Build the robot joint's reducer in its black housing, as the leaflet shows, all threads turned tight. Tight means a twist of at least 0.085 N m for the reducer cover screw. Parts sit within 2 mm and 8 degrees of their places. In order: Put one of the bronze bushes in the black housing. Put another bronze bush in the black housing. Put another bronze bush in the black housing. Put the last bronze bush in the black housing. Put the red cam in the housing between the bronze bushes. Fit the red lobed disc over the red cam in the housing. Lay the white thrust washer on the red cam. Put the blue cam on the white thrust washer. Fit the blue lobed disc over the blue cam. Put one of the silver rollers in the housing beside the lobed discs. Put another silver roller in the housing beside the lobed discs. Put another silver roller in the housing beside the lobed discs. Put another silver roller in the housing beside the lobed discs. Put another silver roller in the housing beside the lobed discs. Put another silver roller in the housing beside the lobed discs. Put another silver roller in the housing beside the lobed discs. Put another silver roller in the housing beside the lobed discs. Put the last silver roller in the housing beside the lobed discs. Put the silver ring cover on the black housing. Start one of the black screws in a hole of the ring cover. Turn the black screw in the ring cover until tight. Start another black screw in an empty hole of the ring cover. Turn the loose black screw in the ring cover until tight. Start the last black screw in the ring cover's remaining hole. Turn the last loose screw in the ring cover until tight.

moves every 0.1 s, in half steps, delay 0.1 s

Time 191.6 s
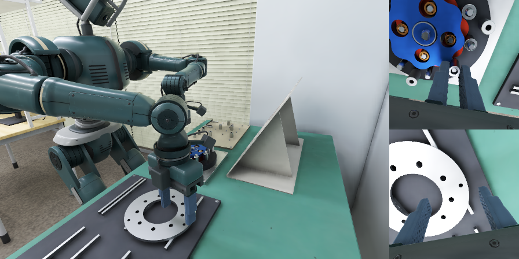C521 R486584341500600499574499432065e412515345 L481581411498600499453498412014e501519483

L500506500
hold
hold
L500500500500502502510
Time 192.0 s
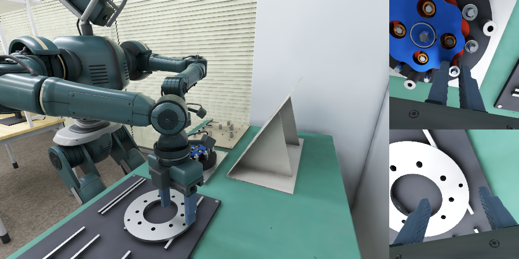C521 R486584341500600499574499432065e412515345 L481583411498600499453498412014e501519483

L500500500500502502507
L500500500500500500500
hold
L500498500
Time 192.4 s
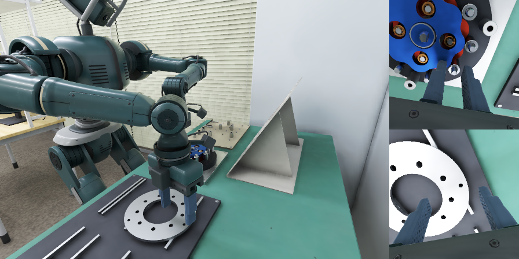C521 R486584341500600499574499432065e412515345 L481583410497600499453497412021e501520484

L500488500
L501478504
L514470527
L529472556
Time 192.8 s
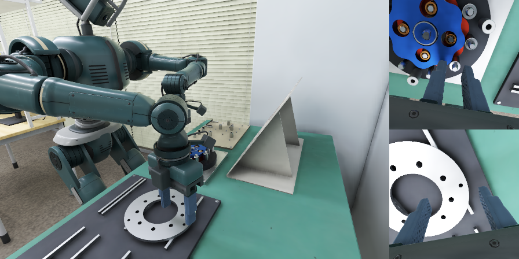C521 R486584341500600499574499432065e412515345 L481580411497600499453498412021e501518484

L543482581500502500500e528482582
L549494592502504500500e525486590
L551500594502506498500e520490597
L550502596502506498503e514492598
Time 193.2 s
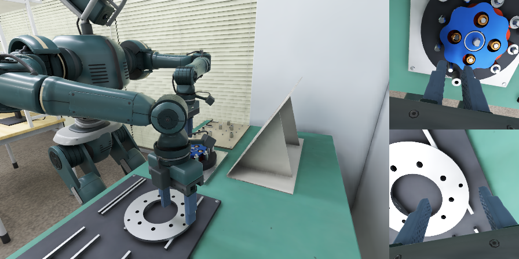C521 R486584341500600499574499432065e412514346 L489576425498600499451498413021e506515499

L550500596
L551500594500504500500
L551500594500504500500
L549500594502504498500
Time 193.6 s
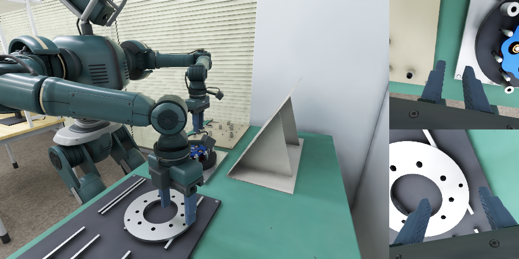C521 R486584341500600499574499432065e412514346 L501576448499600499448498415024e508514520

L549502594502504498500
L547506591
L538522574502502500500
L528538551502502500500
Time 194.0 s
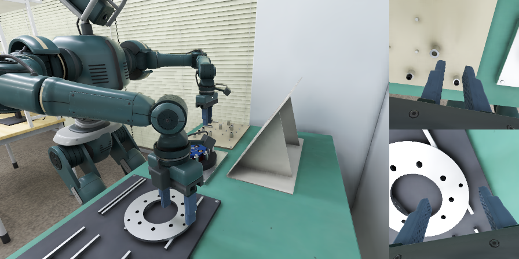C521 R486584341500600499574499432065e412514346 L511577467500600499446499416024e504513540

L516540527
L506530511
L502516502
hold
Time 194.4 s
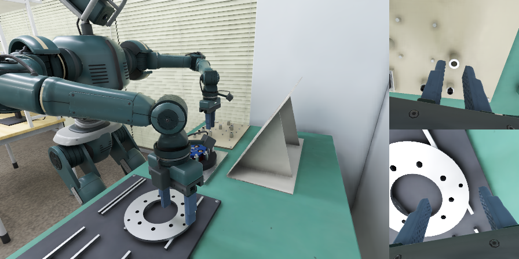C521 R486584341500600499574499432065e412514346 L513585472499600500445500416024e502516545

hold
hold
L500508500
L498518500
L498522500
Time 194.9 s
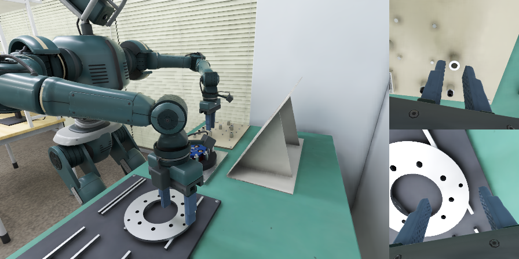C521 R486584341500600499574499432065e412514346 L514585472499600500445500416024e502517545

L500520500
hold
L500506500
hold
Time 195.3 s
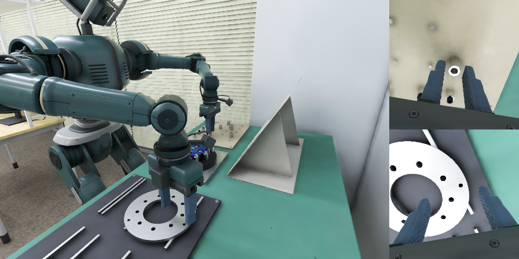C521 R486584341500600499574499432065e412514346 L513589472499600500445500416024e502518544

L500502500500500500483
hold
hold
hold
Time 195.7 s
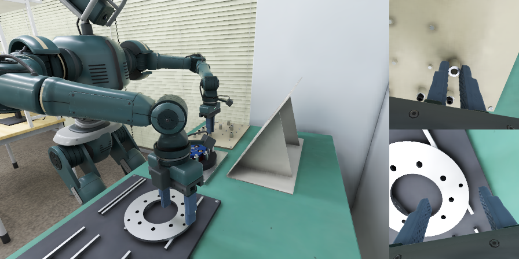C521 R486584341500600499574499432065e412514346 L513590472499600500445500416015e502518544

hold
hold
L500478500
L498454498e502474502
L492428486
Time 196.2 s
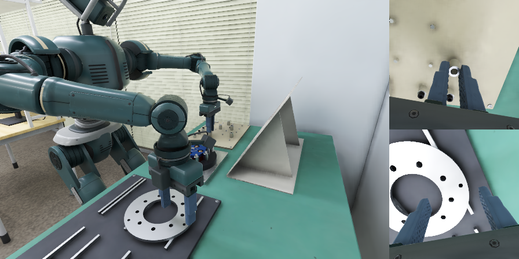C521 R486584341500600499574499432065e412514346 L513587472499600500445499416014e502518544

L481422468500500500500
L462442441500502500500
L449474420500504500500
L443494407500506500500
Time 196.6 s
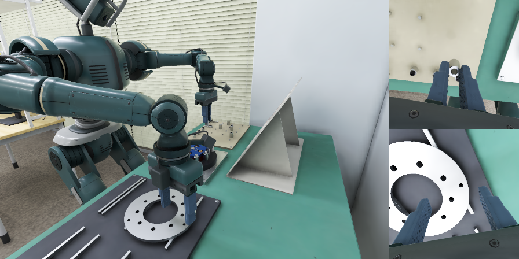C521 R486584341500600499574499432065e412515345 L508574463500600500445500417014e504512540

L441500405
L439500404500504500500
L439500404498506500500
L441500405498506500500e497500398
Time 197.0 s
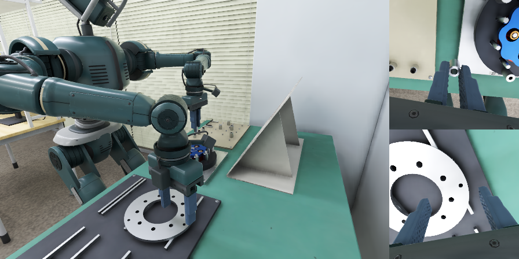C521 R486584341500600499574499432065e412515345 L495573443500600500442500419014e508513520

L443500407500504500500e491494399
L447500418500504500500e485498408
L455502431498504500500
L470504452
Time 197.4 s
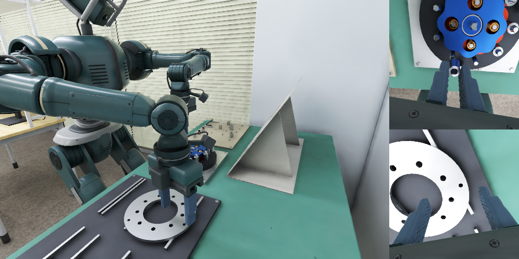C521 R486584341500600499574499432065e412515346 L484573425500600500439500421014e506512499

L483510471
L494508487
hold
hold
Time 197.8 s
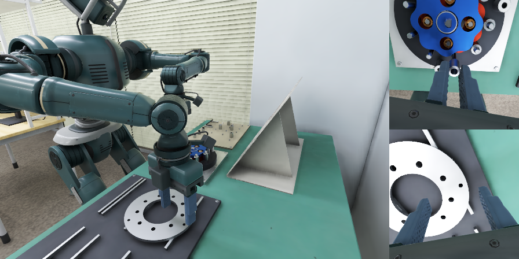C521 R486584341500600499574499432065e412514346 L480575420500600500438500421014e504514491

hold
L500502500
L500506500
L500510500
L500510502
L500510502502500502500
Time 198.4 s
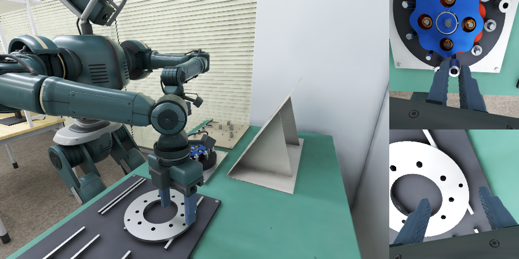C521 R486584341500600499574499432065e412514346 L481576420500600499438499421014e504514491

L500510500501500504500
L500510500501500504500
L500510500
L500512500
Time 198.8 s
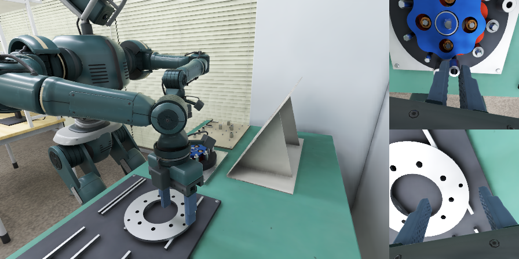C521 R486584341500600499574499432065e412514346 L481578420497600500438499421014e504516491

L498512500
L498512500
L500512500
L500512500
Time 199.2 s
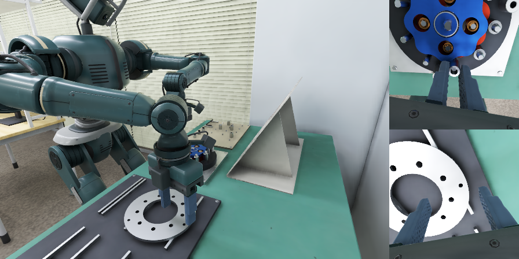C521 R486584341500600499574499432065e412514346 L480580420497600500438499421014e504517491

L500510500
hold
L500502500
hold
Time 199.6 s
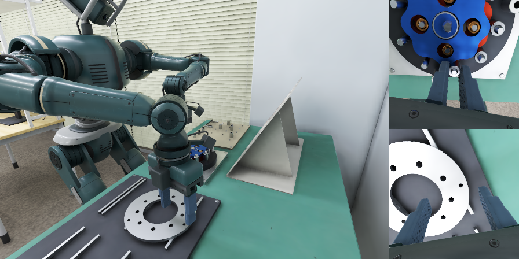C521 R486584341500600499574499432065e412514346 L480583420497600500438499421014e504518491

hold
L500500500500500500510
L500500500500500500507
hold
hold
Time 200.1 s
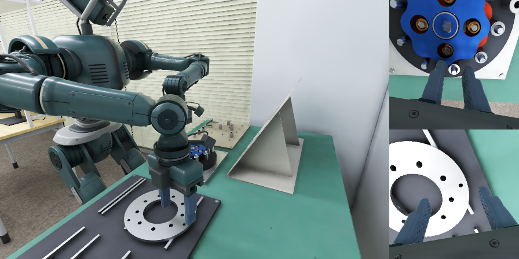C521 R486584341500600499574499432065e412514346 L480583420497600500438499421021e504518491

L500494500
L500482500
L514472513
L537470531500498500500
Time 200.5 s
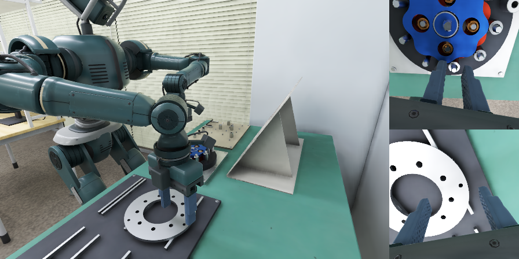C521 R486584341500600499574499432065e412514346 L481580420497600500438499421021e504517491

L562476551500496500500
L577488562500494500500
L583498569500492500500
L585500570500490498500
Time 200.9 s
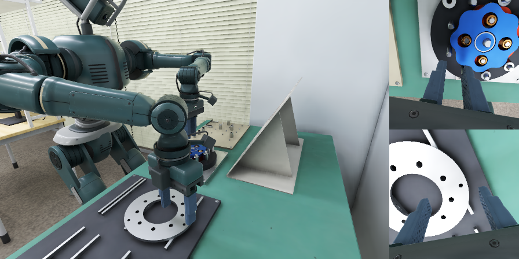C521 R486584341500600499574499432065e412514346 L494576431498600500441498419021e507515503

L585500570500490498503
L587500570500492498500
L587500572500492500500
L585500572500492498500
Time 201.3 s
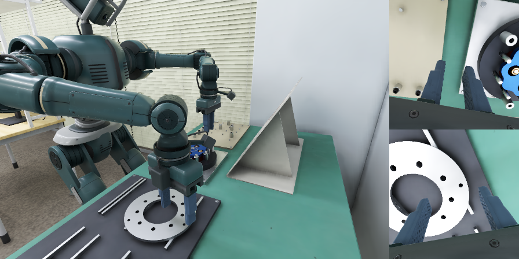C521 R486584341500600499574499432065e412514346 L512576445499600499446499416024e508514519

L585500570502492498500
L583502569502492498500
L575514562500492500500e494496534
L559532549e494508525
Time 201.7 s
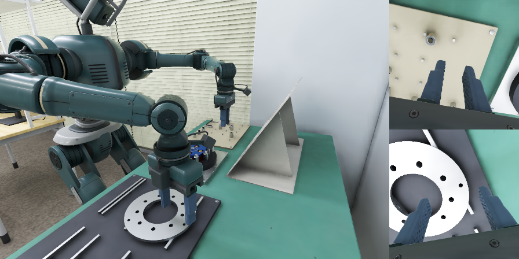C521 R486584341500600499574499432065e412514346 L530577460499600500451500413024e507514530

L538540529e496516511
L516538515e500512500
L506526503500500498500e500508498
hold
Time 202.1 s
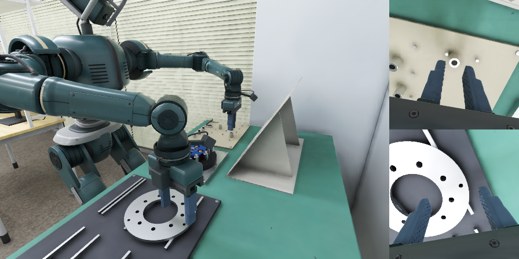C521 R486584341500600499574499432065e412514346 L536584466499600500453499412024e506516533

hold
hold
hold
L498508500
L498518500
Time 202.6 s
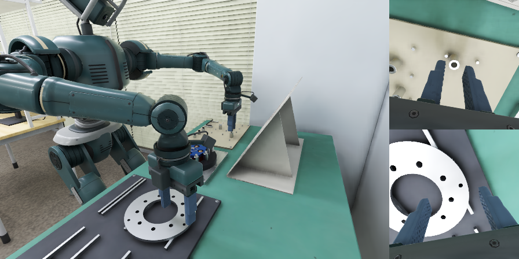C521 R486584341500600499574499432065e412514346 L536585465499600500453499412024e506516533

L500522500
L500520500
L500512500
L500506500
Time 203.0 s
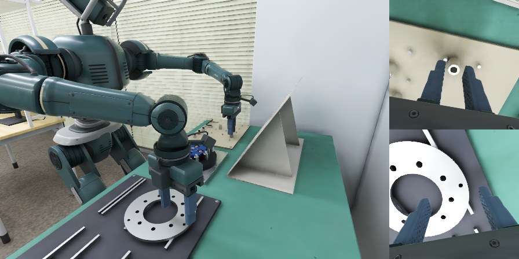C521 R486584341500600499574499432065e412514346 L536589465499600500452499412024e506518532

hold
L500502500500500500483
hold
hold
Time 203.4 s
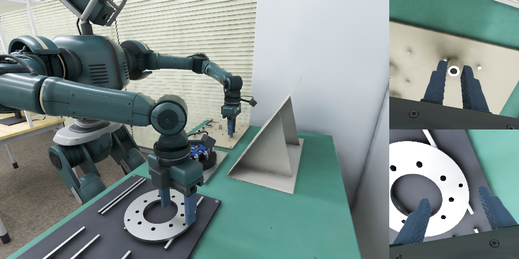C521 R486584341500600499574499432065e412514346 L536589465499600500453499412020e506518532

hold
hold
hold
L500478500
L498452500
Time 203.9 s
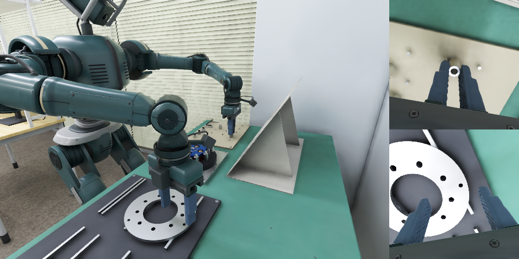C521 R486584341500600499574499432065e412514346 L536589465499600500452499412014e506518532

L486426489
L470420476
L445444456
L421474438
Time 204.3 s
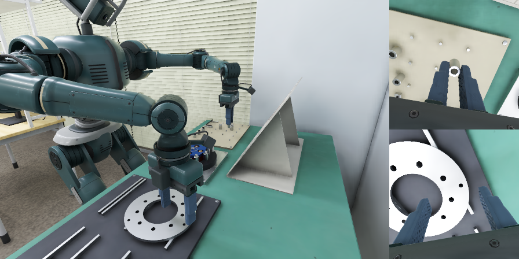C521 R486584341500600499574499432065e412514346 L533577463500600499453499412014e506513533

L410496432
L410500432
L408500431e507494438
L411500430
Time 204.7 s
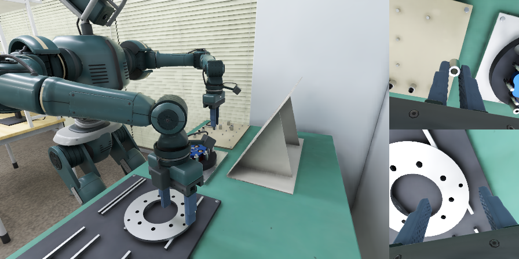C521 R486584341500600499574499432065e412514346 L514573448500600500453500412014e508513524

L411500430
L412500432
L421500440
L434502450
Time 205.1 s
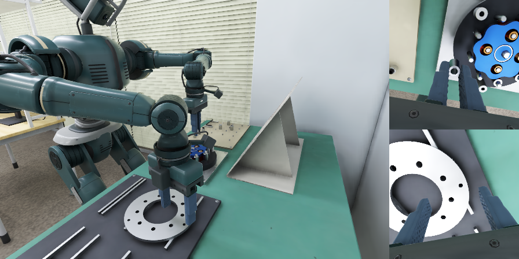C521 R486584341500600499574499432065e412514346 L497573436500600500453500412014e508512510

L454506464
L473508479
L489506492
L496504497
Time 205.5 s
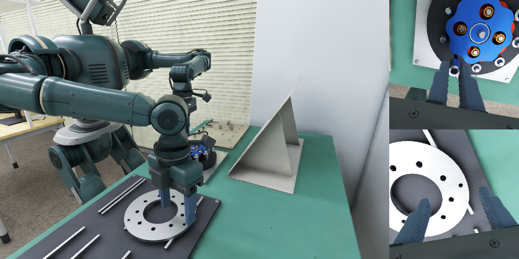C521 R486584341500600499574499432065e412514346 L486575427499600500453500412014e507513500

hold
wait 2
L500502500
L500506500
L500510500
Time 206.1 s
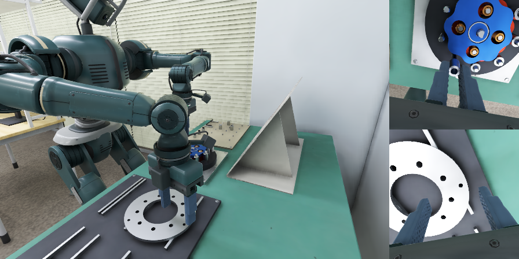C521 R486584341500600499574499432065e412514346 L486575427499600500452499412014e506514500

L500512500
L500510500502500500500
L500510500504500503500
L500510502
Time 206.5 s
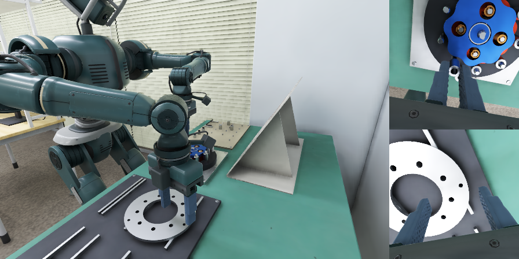C521 R486584341500600499574499432065e412514346 L486577427499600500453500412014e506515499

L500512502
L500512502
L500512500
L500512500
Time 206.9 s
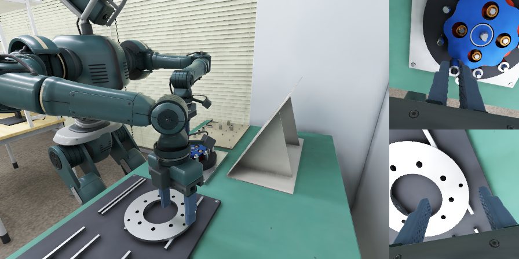C521 R486584341500600499574499432065e412514346 L486579427498600501453500412014e506516499

L500512500
L500510500
L500510500
hold
